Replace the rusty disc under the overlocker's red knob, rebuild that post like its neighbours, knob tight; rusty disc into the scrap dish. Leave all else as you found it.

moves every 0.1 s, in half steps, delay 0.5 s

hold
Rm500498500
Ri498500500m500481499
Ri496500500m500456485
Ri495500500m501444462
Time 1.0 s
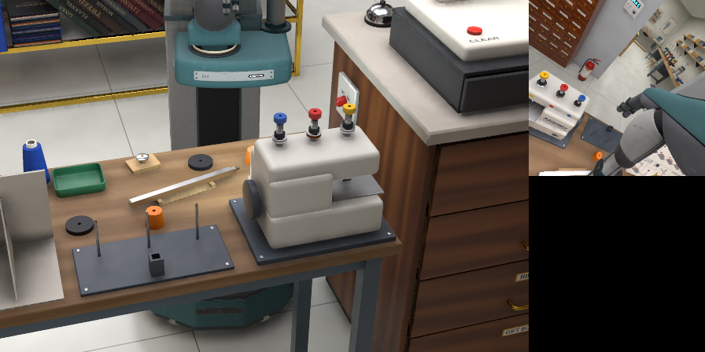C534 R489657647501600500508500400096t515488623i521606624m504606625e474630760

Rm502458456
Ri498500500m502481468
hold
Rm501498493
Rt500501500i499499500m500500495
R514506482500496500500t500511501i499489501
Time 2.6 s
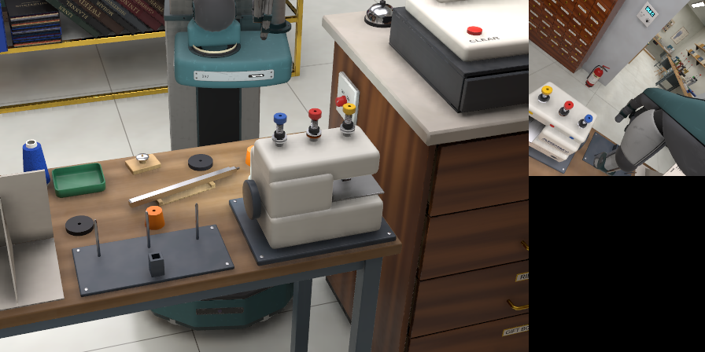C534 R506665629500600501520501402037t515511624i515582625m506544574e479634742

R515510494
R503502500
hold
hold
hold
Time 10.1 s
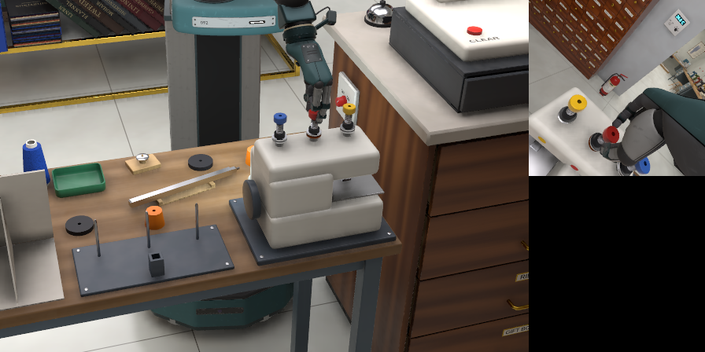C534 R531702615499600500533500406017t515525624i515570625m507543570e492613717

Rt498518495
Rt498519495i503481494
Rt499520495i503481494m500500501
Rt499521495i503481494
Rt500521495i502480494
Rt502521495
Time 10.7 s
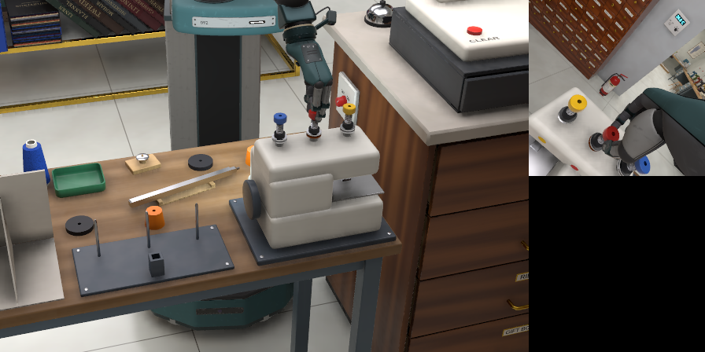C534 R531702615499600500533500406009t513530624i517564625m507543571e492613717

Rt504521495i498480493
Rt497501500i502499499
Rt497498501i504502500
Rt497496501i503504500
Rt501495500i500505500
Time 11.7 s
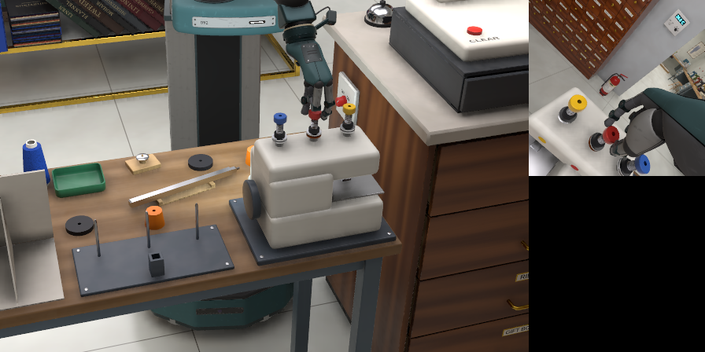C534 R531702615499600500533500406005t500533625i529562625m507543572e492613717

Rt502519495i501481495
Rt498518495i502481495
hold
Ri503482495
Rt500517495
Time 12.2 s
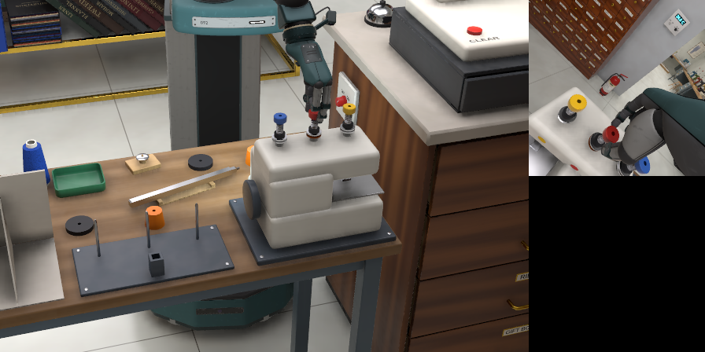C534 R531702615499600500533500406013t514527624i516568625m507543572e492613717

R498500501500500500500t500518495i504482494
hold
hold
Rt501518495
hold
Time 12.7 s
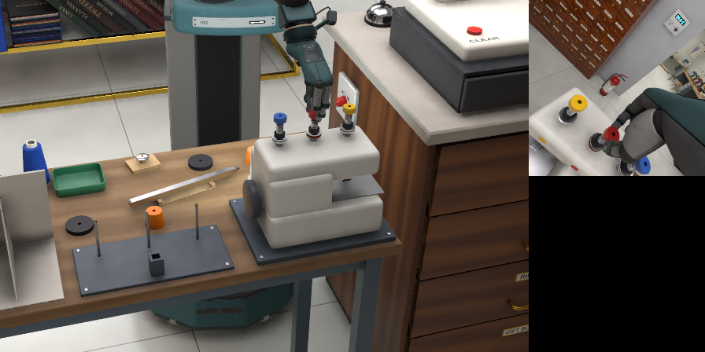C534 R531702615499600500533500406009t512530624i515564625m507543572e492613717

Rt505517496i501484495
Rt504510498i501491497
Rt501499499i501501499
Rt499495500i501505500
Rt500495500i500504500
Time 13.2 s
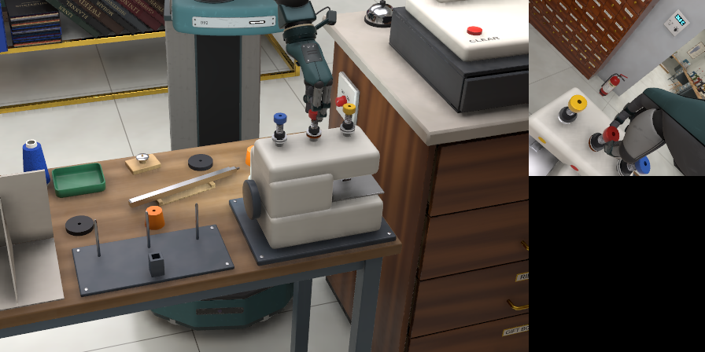C534 R531702615500600500533500406008t510531624i518564625m507543572e492613717

Rt501496500i498503500
Rt503498500i497501500
Rt504499500i497500500
Rt499500500i501500500
Rt501500500i499500500m500500501
Rt502499500m499500502
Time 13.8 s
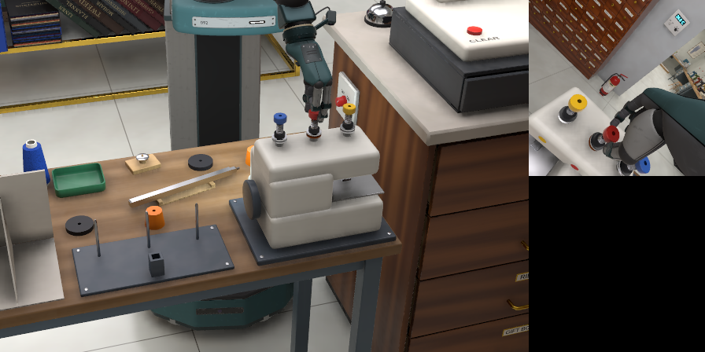C534 R531702615499600500533500406015t511526624i519569625m507543572e492613717

Rt502499500i498500500
R498500507m500500501
R495498516
R500498520
R509500518500498500500i500497500
R517500520500496500500i501493499
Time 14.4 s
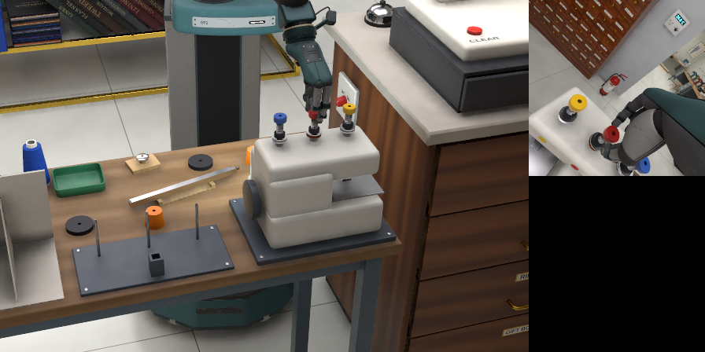C534 R531702615499600500533500406017t515525624i516570625m506543574e492613717

R524500522500494500500i501490499
R528500497i501489499
R525500456
R507502450501502502500i500501500
R484502472500504500500
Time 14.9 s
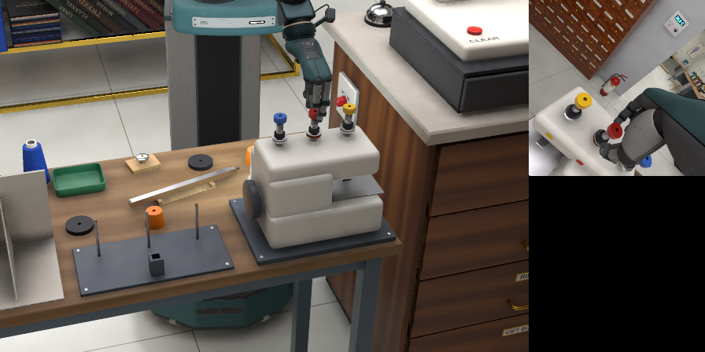C534 R532702618500600500534500406021t515524624i514576626m507543574e492611720

R469498488499506498500
R466498488500506500500t497502500
R466500481500506500500t494503500
R463500478498506501500t493508499
R469500506t494511498
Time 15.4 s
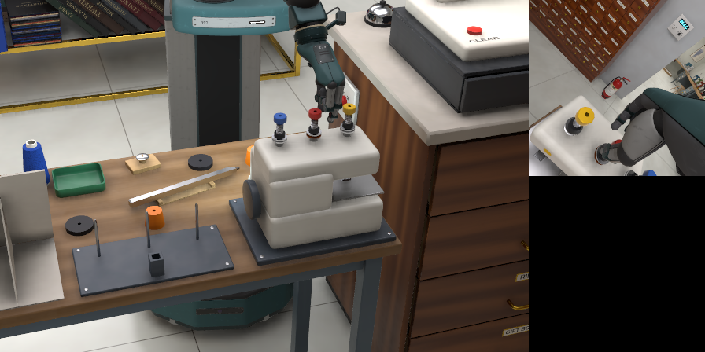C534 R536702613499600501536501407017t516523624i515567625m507543574e494615715

R478500544t498506499
R496496551500498500500t501500500
R518498527500496500500
R530502510500494500500
R534502512500494500500
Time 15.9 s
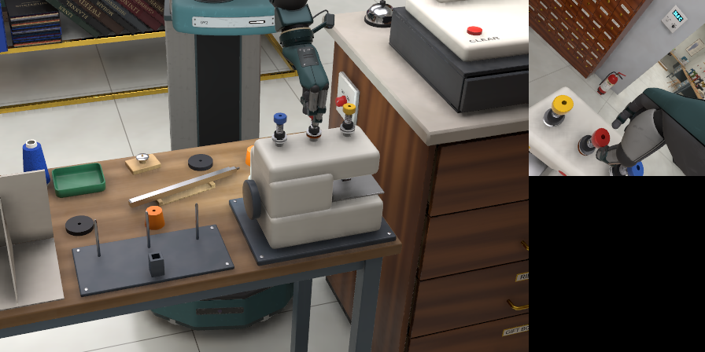C534 R527702610500600500530500405018t514523625i515569625m507543574e490614715

R537502522501494502500
R538502527503492500500i502491499
R532502499i502489499
R525500456
R507502450500502500500i499500500
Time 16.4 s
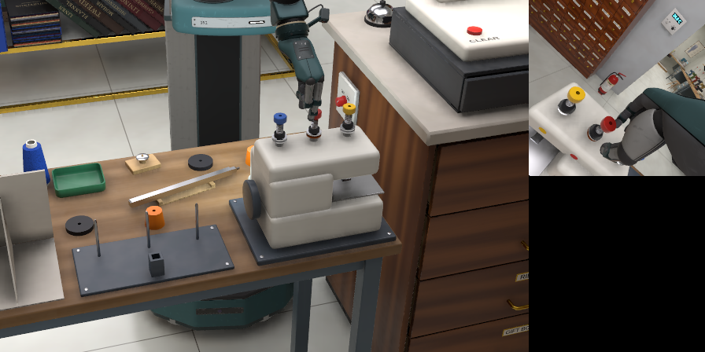C534 R529702617500600499533499406019t515525624i514574626m507543574e491611719

R484502472500504500500i499502500
R469496488499506498500
R466498488499506498500
R464500479500506500500t494502499
R462500476500506500500t492507499
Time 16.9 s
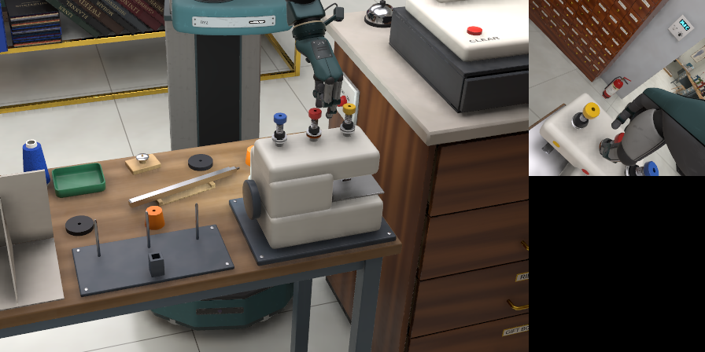C534 R537702615499600501537501407015t515525624i516567625m507543574e494615715

R468500504t493510498
R478500547t498506499
R497496552497498500500t501501500
R518498527500496500500
R530502510501494502500
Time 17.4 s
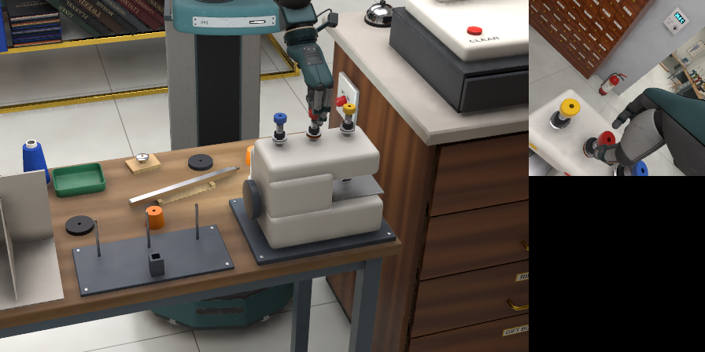C534 R529702610500600501531501405023t517518625i515569625m507543574e491616713

R536502511501494502500t501499500
R537502522500494500500
R536502525500492500500i502491499
R532502499i502489499
R526500458
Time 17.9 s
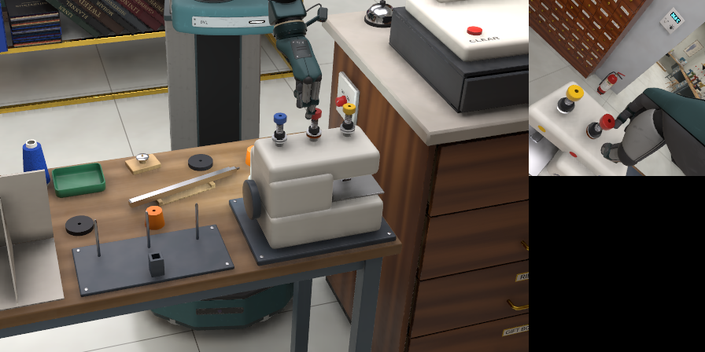C534 R527701617500600500531500405016t514525624i514570625m507543574e490611719

R507502450503502500500i500499500
R483500470500506500500i499502500
R470496487499506498500
R466498488500506500500t497501500
R463500480500506500500t494503500
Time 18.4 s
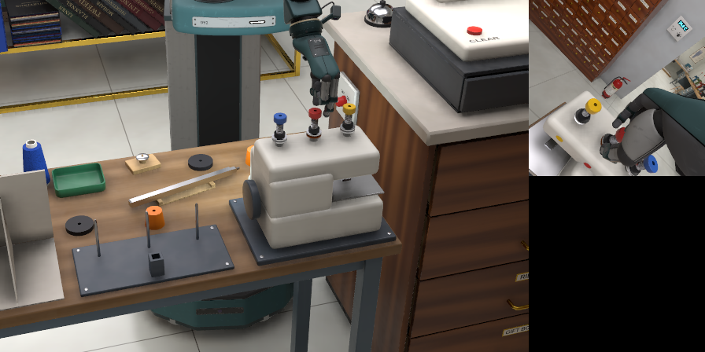C534 R536701618500600499537500407016t515525624i515568625m507543574e494613717

R463500478498506501500t492507499
R469500506t493511499
R479500546t498506499
R497496550500498500500t501501500
R518498527500496500500t502498500
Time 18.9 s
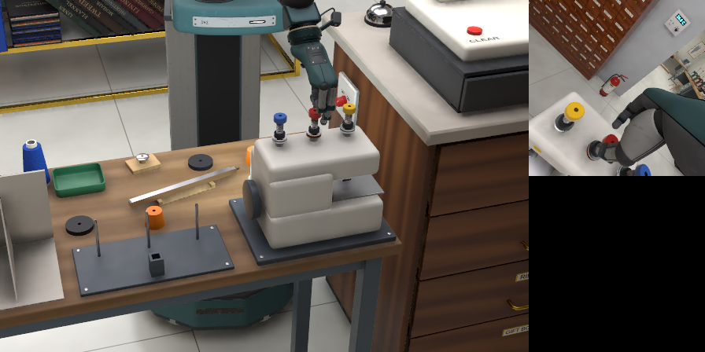C534 R531702612500600501532501405024t520517625i515569625m507543574e492615714

R530502510500494500500
R534502512500494500500t501499500i501499500
R536502521501494502500i502495500
R536502525501492502500
R532502499i502489499
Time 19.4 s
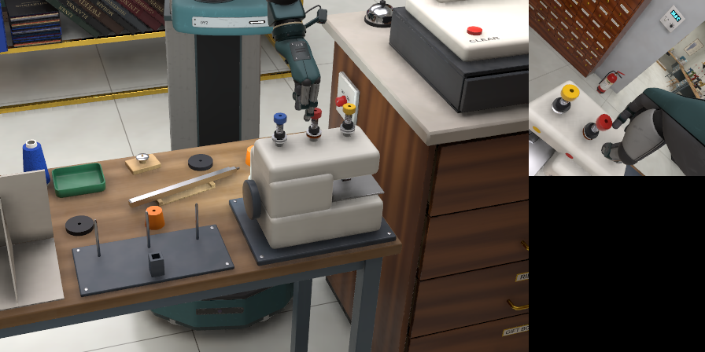C534 R526701617500600500531500405015t513526624i515569625m507543574e490611719

R526500458i500494499
R507502450502502499500i499500500
R483502470500506500500
R469496488499506498500
R466496488499506498500i500501500
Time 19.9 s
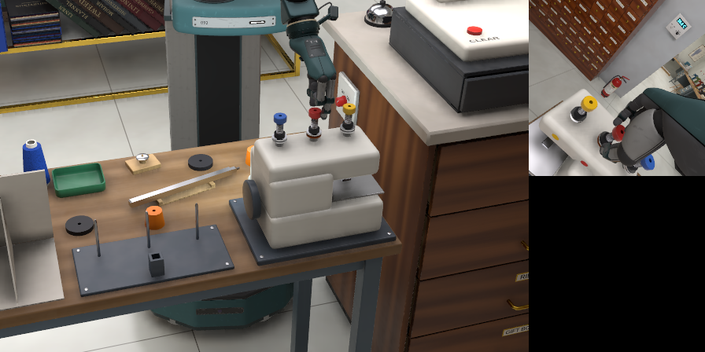C534 R534702620499600500536500407018t515525624i515572626m507543574e492610720

R464500482500506500500t493502500
R462500476500506500500t492507499
R468500504t493510499
R479500546
R497496552498498501500t501501500
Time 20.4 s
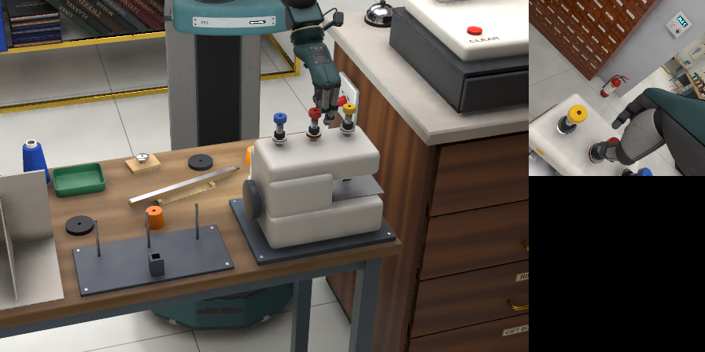C534 R533701612500600500533500406020t521521625i515568625m507543574e492615715

R518498527500494500500t502499500
R529502508500494500500
R534502512500494500500
R537502522501494502500i501496500
R536502525503492500500i502491499
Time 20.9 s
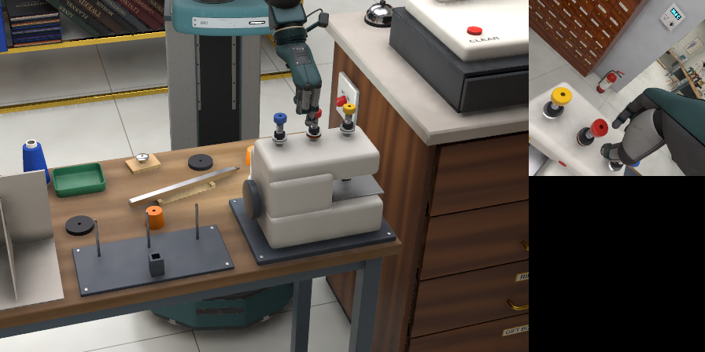C534 R526701616500600500530500405015t513526624i515569625m507543574e489611719

R532502499i502489499
R526500458i501493499
R507502450500502500500i500499500
R483502470500504500500i499502500
R473496490499504498500
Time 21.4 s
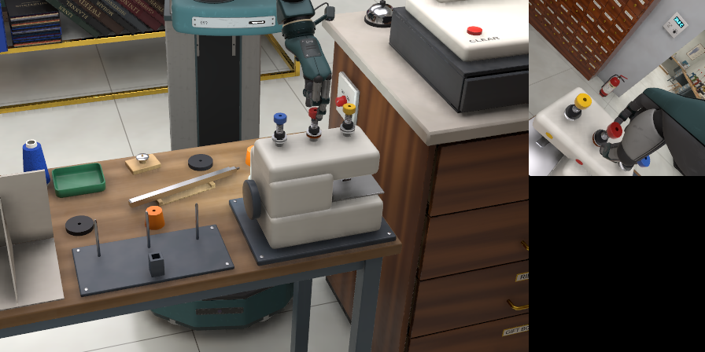C534 R533701619500600500535500406020t515525624i514576626m507543574e492610720

R475498496499504498500
R480500503t494502499
R485500514t492504499
R492500516t493505499
R499500508
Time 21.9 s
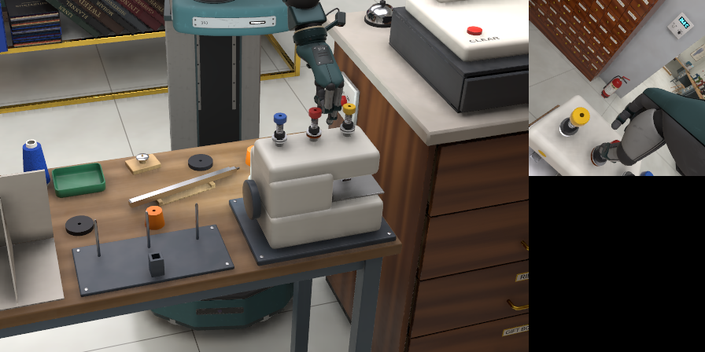C534 R535701613499600501535501406017t519524625i515568625m507543574e493615715

Rt501500500
hold
Rt503499500
R497498510
R493498518500500500500
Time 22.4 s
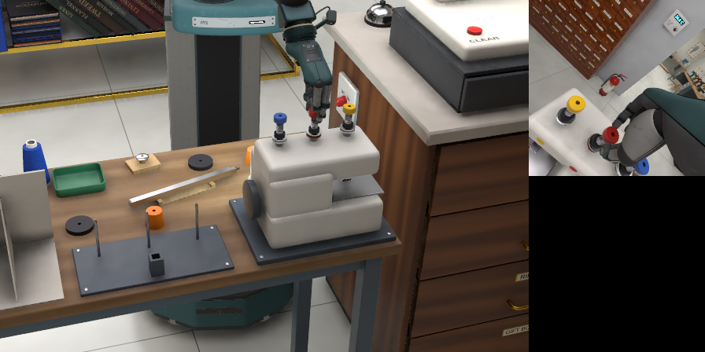C534 R531702615500600500533500406017t513525624i515569625m507543574e492613717

R499498518
R508500517500498500500
R517500520501496502500i501493499
R525500524501494502500i502491499
R526500498i502490499
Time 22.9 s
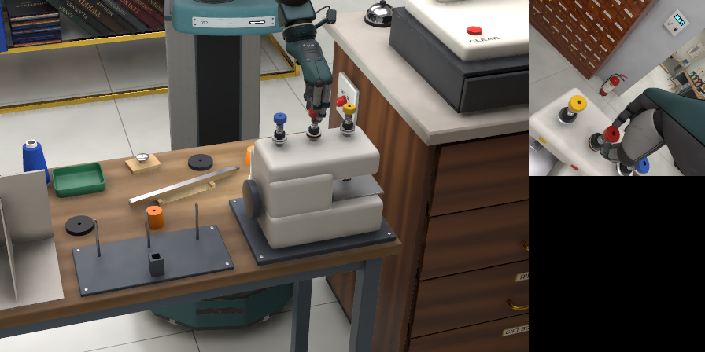C534 R531701616500600500533500406017t515525624i515571625m507543574e491612718

R525500456
R507504450500502500500i499500500
R484502472500504500500i499502500
R469496488499506498500
R466498488499506498500t497501500
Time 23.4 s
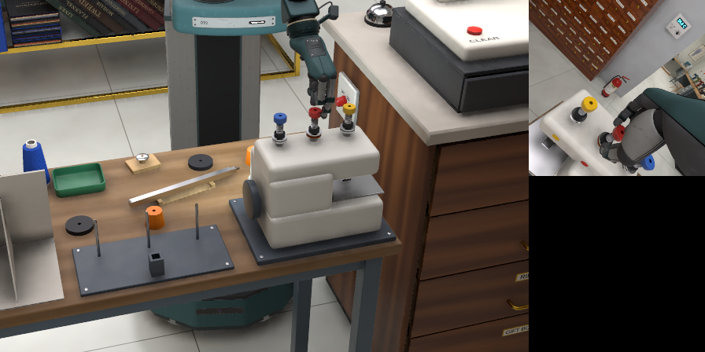C534 R535701620500600500537500407017t515525624i515569625m507543574e493611719

R464498482500506500500t493502500
R463498478500506500500t492507500
R468500504t492510499
R478500544t497506499
R496496551498498501500t501501499
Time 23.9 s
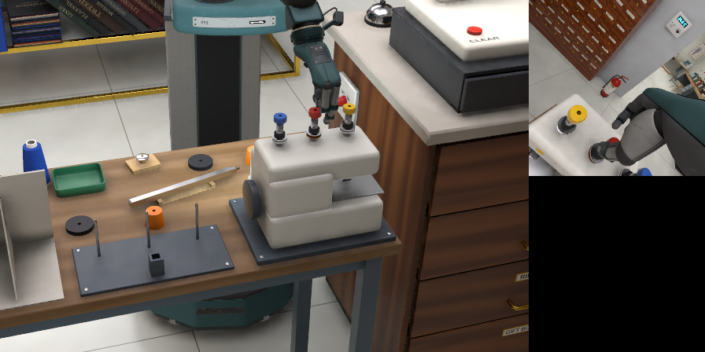C534 R533701612500600500533500406020t522521625i515568625m507543574e492615715

R518498527500496500500t502499500
R530504510500494500500t502498500
R534504512501494502500i501499500
R537502522501492502500
R538504527501492502500i502492499
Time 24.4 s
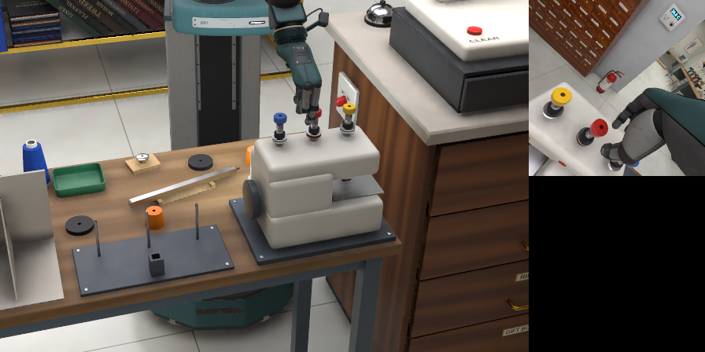C534 R526701614500600500530500405015t512526624i515568625m507543574e490612717

R532502499i502489499
R525498456
R507502450502502499500i500499500
R484502472500506500500i499502500
R474498492
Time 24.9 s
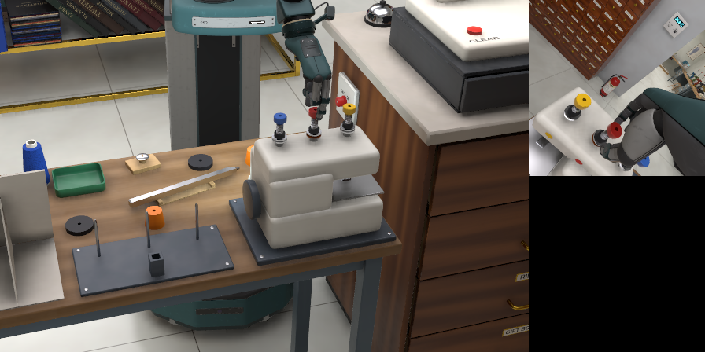C534 R533701619499600499536500407020t515524624i514576626m507543574e492610720

R475498496499504498500t497501500
R480500503t495502500
R486502515500500500500t494505500
R492502516t494505499
R499500508t497503499
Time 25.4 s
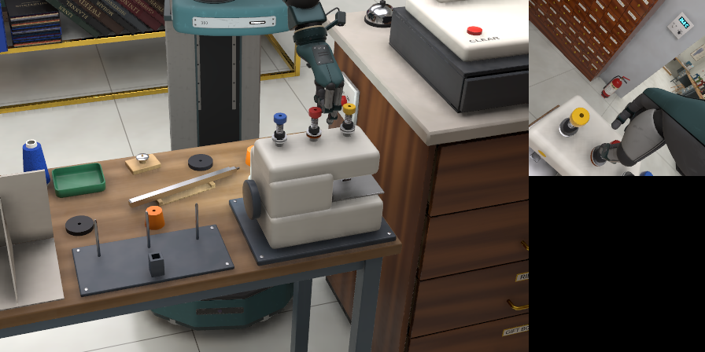C534 R535701613499600500535501406018t519523624i515568625m507543574e493615715

Rt501500500
hold
Rt502501500i500499500
Rt501505500i500496500
hold
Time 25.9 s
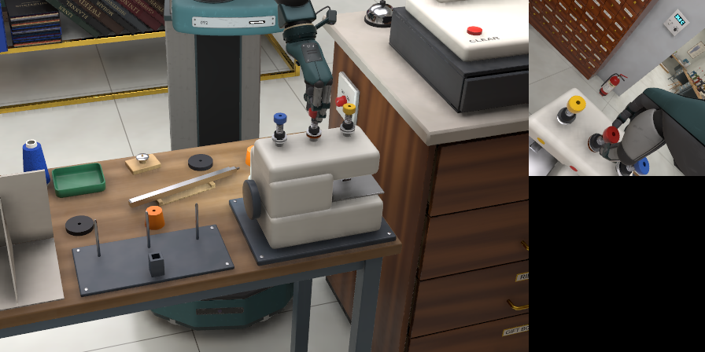C534 R531702615500600500533500406016t514525625i515569625m507543574e492613717

Rt500504500i500496500
Rt500501500i500499500
Rt501505499i501495499m500500499
Rt501509498i502491498m500500497
Rt501510497
Rt501511497i501490497m500500497
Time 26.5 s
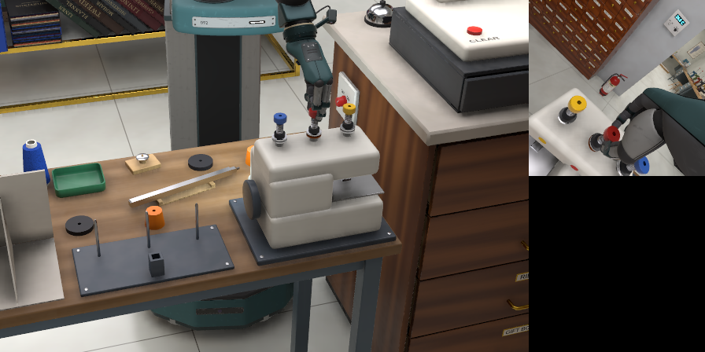C534 R531701615500600500533500406012t515528625i515567625m507543574e492613717

Rm500500497
Rt501509498m500500497
Rt501507499i501493499m500500497
Rm500500497
Rm500500497
Rm500500497
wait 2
Rm500501499
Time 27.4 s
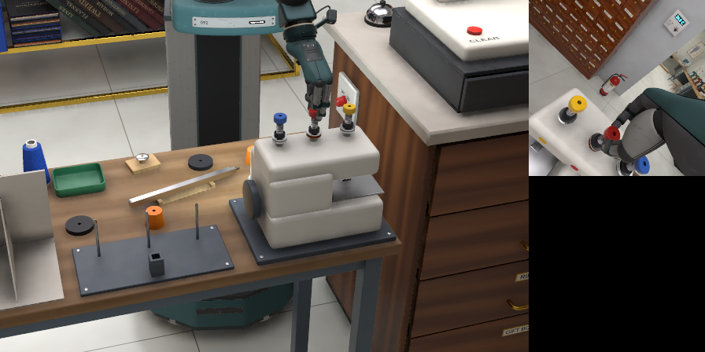C534 R531701615500600500533500406010t515529624i515566625m507543568e492613717

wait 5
Rt501508498i501492498m500500501
Rt500498500i500502500m500500502
Rt500495500i500505500m500500503
Rm500500503
Rt501497500i499503500
Rt502499500m500500502
Rm500500502
Rt501504500i500496500
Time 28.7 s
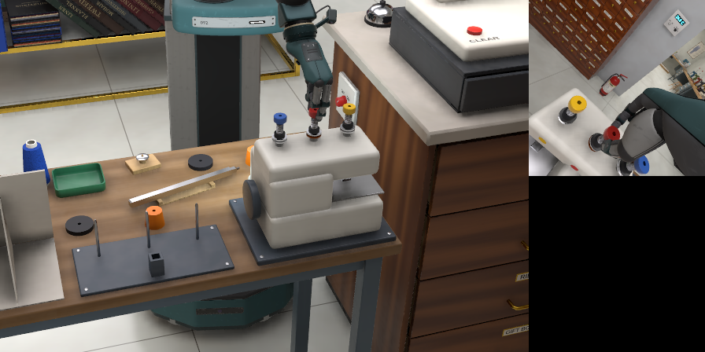C534 R531701615500600500533500406012t515528625i516567626m507544565e492613717

Rt500510499i501490499
Rt500515497i502485497m500500501
Rt497513497i502486497
Rm500500501
Rt496512497i503488497
Rt496513497i504487497
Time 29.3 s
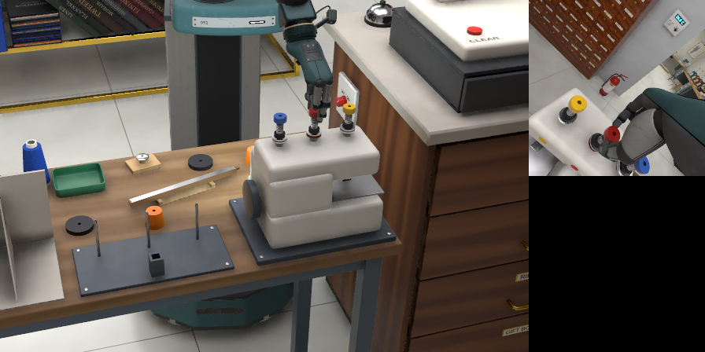C534 R531701615500600500533500406015t517526625i515569626m507544569e492613717

Rt496514497i505487496m500500501
Rt496515497i505486496
Rt497516497i504486496
Rt499516498i502486497
Rt501516498i500486497
